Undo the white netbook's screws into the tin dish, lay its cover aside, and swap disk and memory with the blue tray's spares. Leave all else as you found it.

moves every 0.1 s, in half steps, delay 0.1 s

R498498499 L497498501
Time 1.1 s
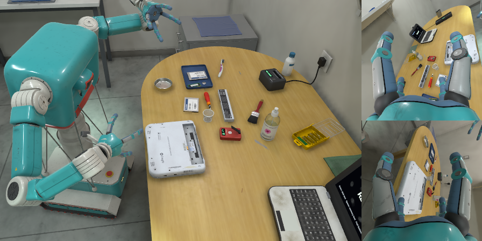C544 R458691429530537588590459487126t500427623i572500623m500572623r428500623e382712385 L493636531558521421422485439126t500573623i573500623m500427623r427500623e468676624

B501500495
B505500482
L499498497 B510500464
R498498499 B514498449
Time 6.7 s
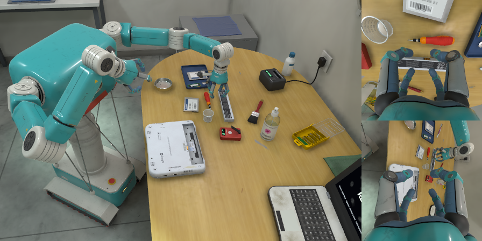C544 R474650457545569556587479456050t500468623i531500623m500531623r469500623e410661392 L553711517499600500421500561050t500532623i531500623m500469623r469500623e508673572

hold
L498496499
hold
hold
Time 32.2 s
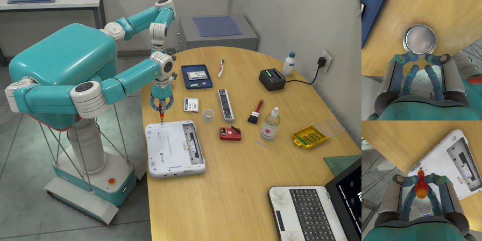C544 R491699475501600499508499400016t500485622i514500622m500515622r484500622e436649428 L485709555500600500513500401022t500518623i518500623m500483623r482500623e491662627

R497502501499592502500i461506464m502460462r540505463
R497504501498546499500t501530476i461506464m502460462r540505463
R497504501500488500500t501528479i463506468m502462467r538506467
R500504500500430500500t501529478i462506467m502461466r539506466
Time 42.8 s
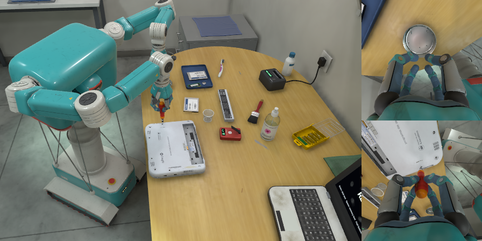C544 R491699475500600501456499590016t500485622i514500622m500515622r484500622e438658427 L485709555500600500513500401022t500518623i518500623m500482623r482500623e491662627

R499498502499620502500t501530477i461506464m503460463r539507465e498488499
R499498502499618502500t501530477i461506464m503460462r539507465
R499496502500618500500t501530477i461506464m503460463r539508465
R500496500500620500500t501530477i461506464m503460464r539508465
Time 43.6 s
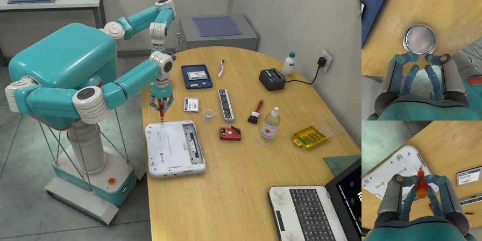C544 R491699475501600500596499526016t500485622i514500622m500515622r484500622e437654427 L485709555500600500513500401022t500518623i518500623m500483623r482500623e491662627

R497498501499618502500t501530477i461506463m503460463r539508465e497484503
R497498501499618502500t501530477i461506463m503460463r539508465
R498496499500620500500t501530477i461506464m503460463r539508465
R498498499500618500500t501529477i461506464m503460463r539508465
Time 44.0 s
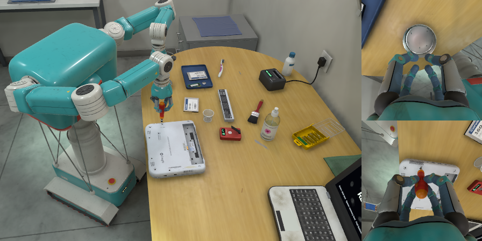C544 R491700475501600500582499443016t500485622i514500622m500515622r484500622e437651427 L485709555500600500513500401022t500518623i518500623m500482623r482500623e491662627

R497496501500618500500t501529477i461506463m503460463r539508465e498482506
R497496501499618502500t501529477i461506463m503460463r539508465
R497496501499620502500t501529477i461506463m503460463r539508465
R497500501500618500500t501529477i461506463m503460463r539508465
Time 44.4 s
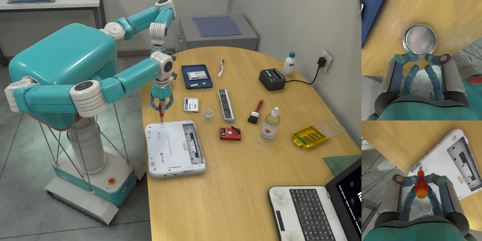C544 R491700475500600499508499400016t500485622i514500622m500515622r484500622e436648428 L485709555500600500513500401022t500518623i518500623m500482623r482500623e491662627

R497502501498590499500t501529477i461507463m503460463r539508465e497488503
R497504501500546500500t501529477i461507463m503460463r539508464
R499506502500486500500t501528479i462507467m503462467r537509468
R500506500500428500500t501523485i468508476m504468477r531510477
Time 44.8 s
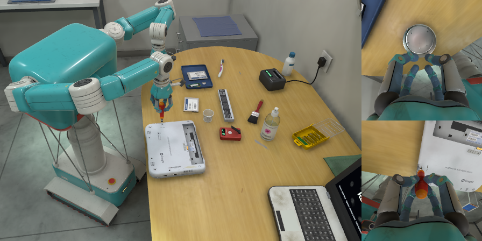C544 R491700475500600499458499409016t500485621i514500622m500515622r484500622e436646429 L485709555500600500513500401022t500518623i518500623m500482623r482500623e491662627

R500504500500392500500t501526482i465507471m503464471r535509472e504518495
R500504500500380500500t501528479i462507466m503459460r538508467
R499504502500378500500t501530477i460506463m502457456r539508465
R497504501500378500500t501529477i461506464m503459462r539508465e502516494
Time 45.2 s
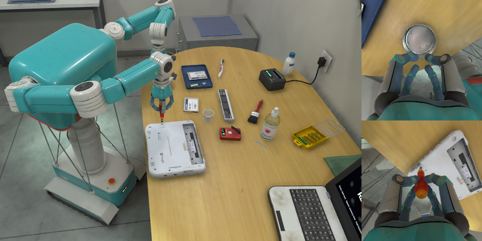C544 R492700475501600499531499405016t500485622i514500622m500515622r484500622e436649428 L485709555500600500513500401022t500518623i518500623m500482623r482500623e491662627

R498504499500378500500t501529477i461506464m503462467r539508465
R500504500501378498500t501529477i461507464m503462466r539508465
R499504502500378500500t501529477i461507464m503460463r539508465e503518497
R497504501500378500500t501529477i461507464m503460462r539508465
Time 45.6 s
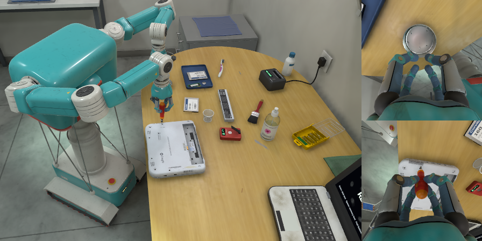C544 R492700475502600500593499464016t500485621i514500622m500515622r484500622e437652427 L485709555500600500513500401022t500518623i518500623m500482623r482500623e491662627

R497504501500378500500t501529478i461507464m503460464r539508465
R497504501500378500500t501529478i461507464m503460464r539508465e501512498
R497504501501378498500t501529477i461507464m503461464r539508465
R498504499501378498500t501529478i461507464m503460464r539508465
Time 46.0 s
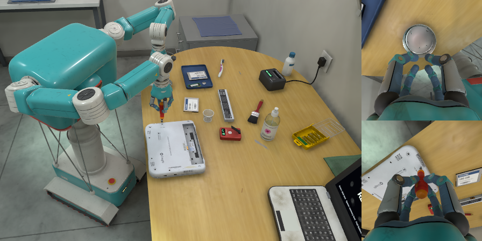C544 R491700475501600501588499548016t500485621i514500622m500515622r484500622e437654427 L485709555500600500513500401022t500518623i518500623m500482623r482500623e491662627

R498504499500378500500t501529478i461507464m503460464r539508465
R498502499498380499500t501529478i461507464m503460464r539508465e505510504
R498502499499380497500t501529478i461507464m503460464r539508465
R498502499501378498500t501529478i461507464m503460464r539508465
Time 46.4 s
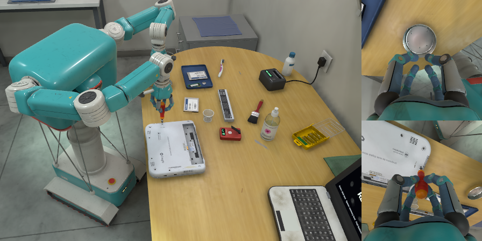C544 R491700475500600501519499598016t500485621i514500622m500515622r484500622e438657427 L485709555500600500513500401022t500518623i518500623m500483623r482500623e491662627

R498502499500378500500t501529478i461507464m503460464r539508465e502512501
R498502499498380499500t501529478i461507464m503460464r539508465
R498502499499378497500t501529478i461507465m503461464r539508465
R498502499501378498500t501529478i461507464m503460464r539508465e502504501
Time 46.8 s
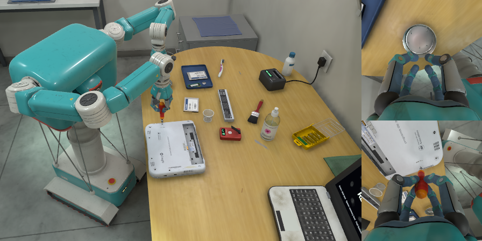C544 R491700475499600500436499577016t500485621i514500622m500515622r484500622e438659427 L485709555500600500513500401022t500518623i518500623m500482623r482500623e491662627

R499502497501378498500t501529478i461507464m503460464r539508465
R501502498501378498500t501529478i461507464m503460464r539508465
R500502500501380498500t501529478i461507464m503461464r539508465
R500502500501380498500t501529478i461507464m503461464r539508465
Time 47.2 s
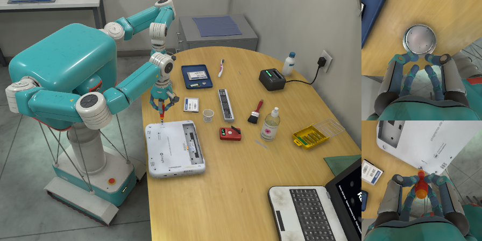C544 R491700475499600500400499499016t500485621i514500622m500515622r484500622e439660427 L485709555500600500513500401022t500518623i518500623m500483623r482500623e491662627

R500502500501406498500t501529478i461507464m503460464r539508465e502502501
R500502500500450500500t501529478i461507464m503460464r539508465
Rt501529478i461507464m503460464r539508465
Rt501529478i461507464m503460464r539508465
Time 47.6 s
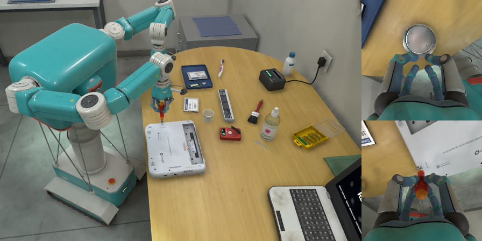C544 R491700475499600499414499448016t500485621i514500622m500515622r484500622e439660427 L485709555500600500513500401022t500518623i518500623m500483623r482500623e491662627

Rt501529478i461507464m503460464r539508465
R497500501t501529478i461507464m503460464r539508465
R497494501t501529478i461507464m503460464r539508465
R499492502500526500500t501529478i461507464m503460464r539508465
R499492502500572500500t501529478i461507464m503460463r539508465
R497494501500604500500t501525483i465508472m504464471r534510473
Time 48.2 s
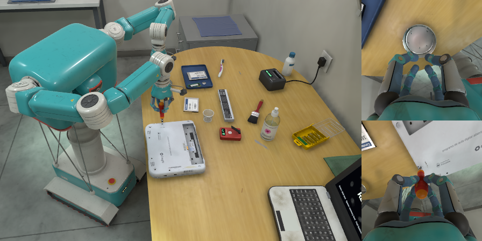C544 R491700475499600499408499461016t500485621i514500622m500515622r484500622e439660427 L485709555500600500513500401022t500518623i518500623m500482623r482500623e491662627

R497496501500616500500t501523484i467508475m504467475r531510477e497490497
R499498502499618502500t501526482i464507471m503462468r535509473
R499496502499618502500t501529479i461506466m503458459r538508468
R497498501499620502500t501530477i460506463m503457456r539508465
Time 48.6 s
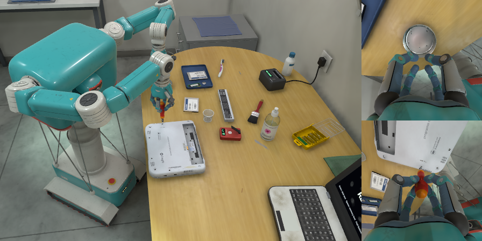C544 R491699475499600500410499544017t500484622i514500622m500515622r484500622e438658427 L485709555500600500513500401022t500518623i518500623m500483623r482500623e491662627

R497498501499620502500t501530477i460506463m503459462r539508466e497492497
R499498502499618502500t501530477i460506463m503462466r539508466
R499496502500620500500t501530477i460506463m503461465r539508466
R500496500500618500500t501530477i460506463m503460463r539508466
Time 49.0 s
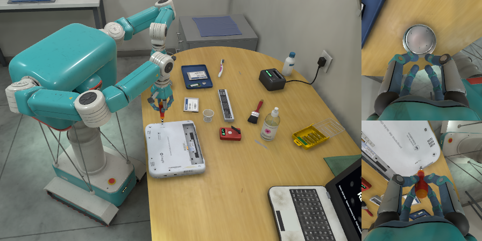C544 R491700475499600501477499597016t500485622i514500622m500515622r484500622e438657427 L485709555500600500513500401022t500518623i518500623m500482623r482500623e491662627

R500496500499618502500t501530477i460506463m503460462r539508466e498488499
R499496502499618502500t501530477i460506463m503460463r539508466
R499496502499618502500t501530477i460506463m503460463r539508465
R500498500499618502500t501530477i460506463m503460463r539508465e497490501
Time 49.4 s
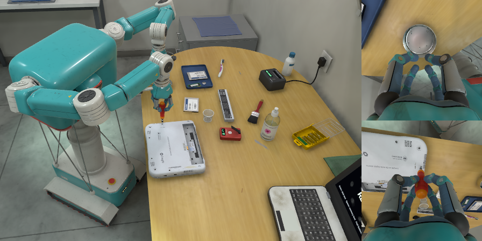C544 R491699475500600501560499580016t500485622i514500622m500515622r484500622e438655427 L485709555500600500513500401022t500518623i518500623m500482623r482500623e491662627

R500498500499618502500t501530477i460506463m503460463r539508465
R497496501500620500500t501530477i460506463m503460463r539508466
R497498501500618500500t501529477i460506463m503460463r539508466e497486501
R498498499499620502500t501529477i460506463m503460463r539508466
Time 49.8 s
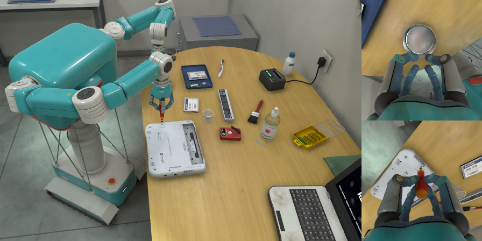C544 R491699475501600501600499505016t500485622i514500622m500515622r484500622e437653427 L485709555500600500513500401022t500518623i518500623m500483623r482500623e491662627

R500496500499618502500t501529477i460506463m503460463r539508466
R498496499499618502500t501529477i460506463m503460463r539508465e497486503
R497498501500618500500t501529477i460506463m503460463r539508465
R497496501498618499500t501529477i460506463m503460463r539508465
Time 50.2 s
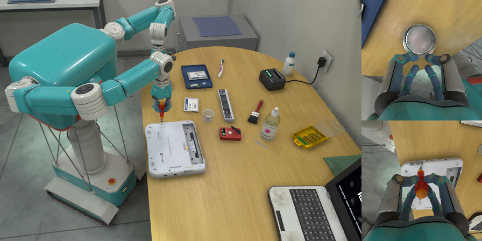C544 R492700475501600500568499426016t500485621i514500622m500515622r484500622e437650427 L485709555500600500513500401022t500518623i518500623m500483623r482500623e491662627

R497496501499618502500t501529477i460507463m503460463r539508465e496484505
R497498501499618502500t501529477i460507463m503460463r539508465
R497500501500618500500t501529477i460507463m503460463r539508465
R497502501500594500500t501529477i460507463m503460463r539508465e497488503
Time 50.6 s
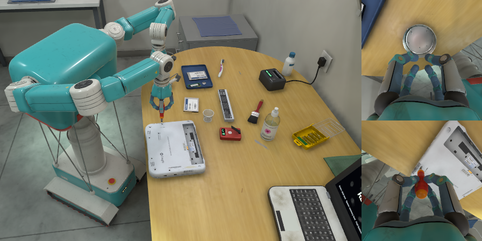C544 R491700475500600499487499401016t500485621i514500622m500515622r484500622e436647428 L485709555500600500513500401022t500518623i518500623m500483623r482500623e491662627

R498504499500546500500t501529478i460507464m503460464r539508466
R500506500500486500500t501529478i461507464m503461464r539508466
R500506500500428500500t501529478i461507464m503461464r539508466
R499504502500392500500t501529478i461507464m503461464r539508466
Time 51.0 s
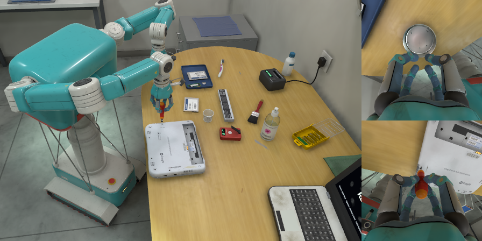C544 R491700475500600499469499405016t500485621i514500622m500515622r484500622e436646429 L485709555500600500513500401022t500518623i518500623m500482623r482500623e491662627

R499504502500380500500t501529478i460507464m503460464r539508466e502516494
R497504501501378498500t501529478i460507464m503460464r539508466
R497504501501378498500t501529478i461507464m503460464r539508466
R500504500500378500500t501529478i461507464m503460464r539508466
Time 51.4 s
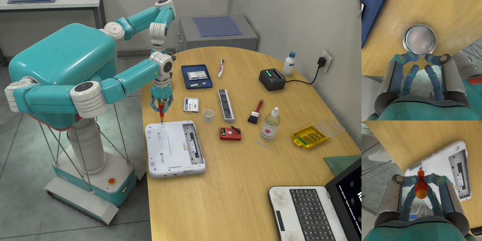C544 R491700475501600500552499414016t500485621i514500622m500515622r484500622e436649428 L485709555500600500513500401022t500518623i518500623m500482623r482500623e491662627

R500504500500380500500t501529478i461507464m503460464r539508466e503516497
R497504501500378500500t501529478i461507464m503460463r539508466
R497504501500378500500t501529478i461507464m503460463r539508466
R499504502500378500500t501529478i461507464m503460464r539509466
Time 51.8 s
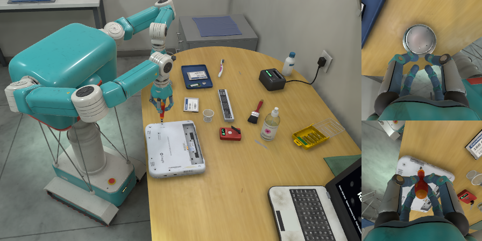C544 R491700475501600501599499485016t500485621i514500622m500515622r484500622e437652427 L485709555500600500513500401022t500518623i518500623m500483623r482500623e491662627

R498504499499380497500t501529478i461507464m503461464r539509466e504512500
R498504499499378497500t501529478i461507465m503460464r539509466
R498504499498378499500t501529478i461507465m503460463r539509466
R498504499500378500500t501529478i461507465m503460463r539509466
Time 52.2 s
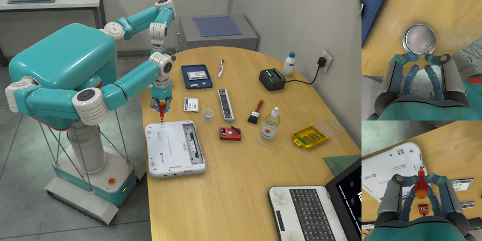C544 R491700475501600501575498567016t500485621i514500622m500515622r484500622e437655426 L485709555500600500513500401022t500518623i518500623m500482623r482500623e491662627

R498502499500378500500t501529478i461507466m503461464r539509466e501512498
R499502497499380497500t501529478i461507465m503461464r539509466
R498502499499380497500t501529478i461507465m503460464r539509466
R498502499499378497500t501529478i461507465m503460464r539509466e502506501
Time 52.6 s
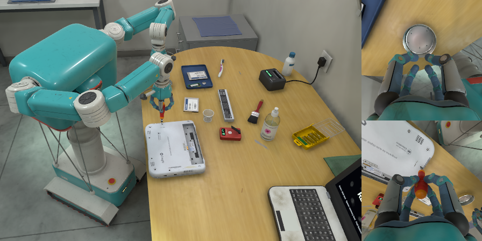C544 R491700475500600501497499600016t500485621i514500622m500515622r484500622e438657426 L485709555500600500513500401022t500518623i518500623m500483623r482500623e491662627

R499502497499378497500t501529478i461507465m503460464r539509466
R499502497499378497500t501529478i461507465m503461464r539509466
R501504498501380498500t501529478i461507465m503461465r539509466
R501502498501378498500t501529478i461507464m503461464r539509466e502506501
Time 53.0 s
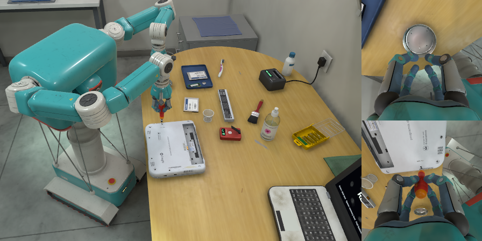C544 R491700475499600501421499561016t500485622i514500622m500515622r484500622e438659427 L485709555500600500513500401022t500518623i518500623m500483623r482500623e491662627

R500502500499378497500t501529478i461507465m503461465r539509466
R500502500499380497500t501529478i461507464m503461464r539509466
R501502498499380497500t501529478i461507464m503461464r539509466
R501502498501404498500t501529478i461507464m503461464r539509466
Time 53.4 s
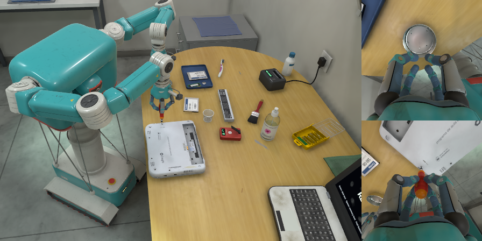C544 R491700475499600500402499478016t500485621i514500622m500515622r484500622e439660427 L485709555500600500513500401022t500518623i518500623m500483623r482500623e491662627

R500502500501452498500t501529478i461507464m503461464r539509466
Rt501529478i461507464m503461464r539509466
Rt501529478i461507464m503461464r539509466
R500502500500498500500t501529478i461507464m503461465r539509466
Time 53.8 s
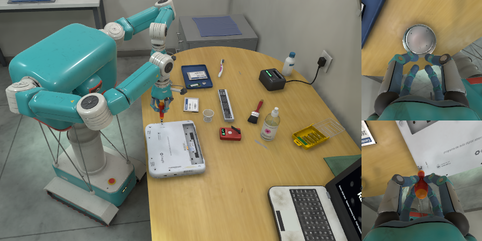C544 R491700475499600500414499449016t500485622i514500622m500515622r484500622e439661427 L485709555500600500513500401022t500518623i518500623m500482623r482500623e491662627

Rt501529478i461507464m503461465r539509466
Rt501529478i461507464m503461464r538509466
R498500499t501529478i461507464m503461464r538509466
R498496499t501529478i461507464m503461464r538509466
R500492500498526499500t501529478i461507464m503461464r539509466e499490502
R500492500498572499500t501527480i462507467m504462467r536509469e496488499
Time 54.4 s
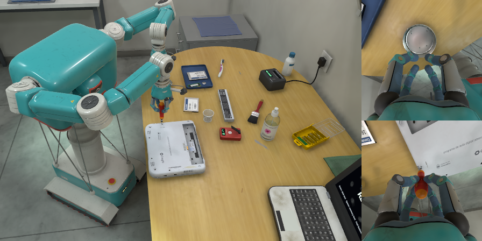C544 R491700475499600500414499448016t500485622i514500622m500515622r484500622e439661427 L485709555500600500513500401022t500518623i518500623m500483623r482500623e491662627

R497494501500604500500t501523485i468508476m504468476r530510478e497490497
R497496501500616500500t501524485i467508475m504466474r531509478
R499496502500618500500t501526481i464507470m504461464r534509473
R499498504499620502500t501529478i461506465m503458458r538508468
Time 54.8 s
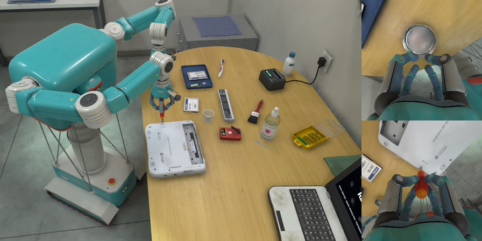C544 R491699475499600500401499513017t500484622i514500622m500515622r484500622e439659427 L485709555500600500513500401022t500518623i518500623m500483623r482500623e491662627

R497498501499618502500t501530477i460506463m503458458r539507466e498490499
R497498501499620502500t501530477i460506463m503460463r539508466
R499496502500618500500t501530477i460506463m504461465r539508466
R499496502500618500500t501530477i460506463m504461464r539508466
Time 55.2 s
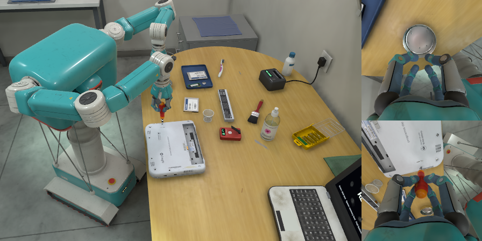C544 R491700475499600501447499585016t500484622i514500622m500514622r484500622e438657427 L485709555500600500513500401022t500518623i518500623m500483623r482500623e491662627

R499496502499618502500t501530477i460506463m503460462r539508466e498488499
R499496502499620502500t501530477i460506463m503460462r539508466
R500496500500620500500t501530477i460506463m503460463r539508466
R500498500500618500500t501530477i460506463m503460463r539508466
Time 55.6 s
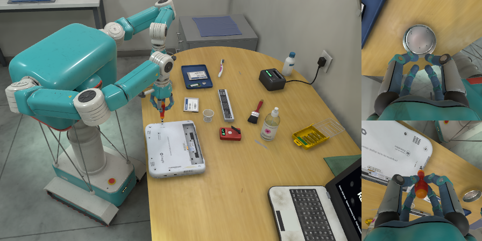C544 R491699475500600501531499595016t500484622i514500622m500514622r484500622e438655427 L485709555500600500513500401022t500518623i518500623m500483623r482500623e491662627

R500498500499618502500t501530477i460506463m503460463r539508466e499486504
R499496502499618502500t501530477i460506463m503460463r539508466
R497496501500620500500t501530477i460506463m503460463r539508466
R498498499500618500500t501530477i460506463m503460463r539508466
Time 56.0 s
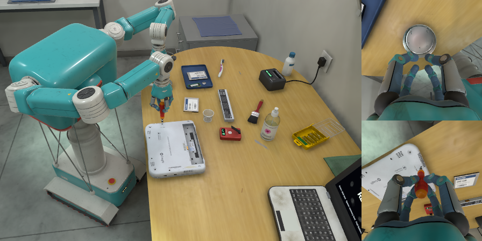C544 R492699475501600500593499537016t500484622i514500622m500514622r484500622e437653427 L485709555500600500513500401022t500518623i518500623m500483623r482500623e491662627

R500498500499618502500t501530477i460506463m503460463r539508466e495484502
R499496502499620502500t501530477i460506463m503460463r539508466
R497496501500618500500t501530477i460506463m503460463r539508466
R498498499500618500500t501530477i460506463m503460463r539508466
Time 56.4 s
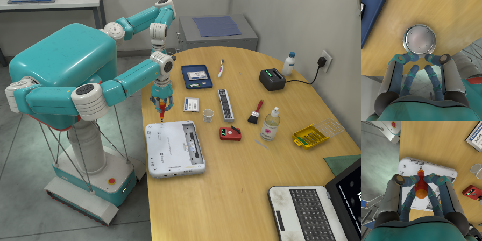C544 R492699475501600500588499452016t500484622i514500622m500514622r484500622e437650428 L485709555500600500513500401022t500518623i518500623m500483623r482500623e491662627

R498498499499620502500t501530477i460506463m503460463r539508466e494480504
R497496501499618502500t501530477i460506463m503460463r539508466
R497496501500618500500t501530477i460506463m503460463r539508466
R496500500500618500500t501530477i460506463m503460463r539508466
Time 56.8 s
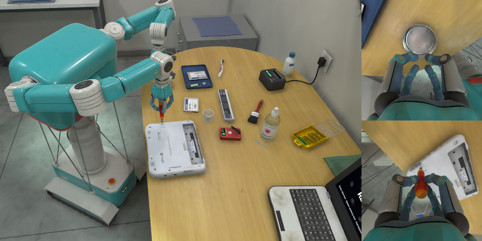C544 R492699475500600499519499402016t500484622i514500622m500514622r484500622e436647429 L485709555500600500513500401022t500518623i518500623m500482623r482500623e491662627

R497502501499594502500t501530477i460506463m503460463r539508466
R499504502500546500500t501530477i460506463m503460463r539508466
R499504502500486500500t501528479i462507467m504462467r536509470
R498504499500428500500t501529478i462507466m504462466r537508468e501510496
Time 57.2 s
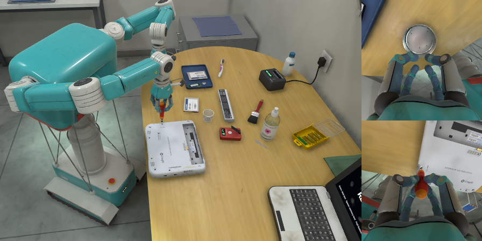C544 R491700475500600499457499410016t500484622i514500622m500514622r484500622e436646429 L485709555500600500513500401022t500518623i518500623m500483623r482500623e491662627

R500504500500392500500t501530477i460506463m503460462r539508466
R500504500501382498500t501530477i460506463m503460462r539508466
R498504499501380498500t501530477i460506463m504460463r538508466e503516493
R498504499501378498500t501530477i461507464m504461464r538508466
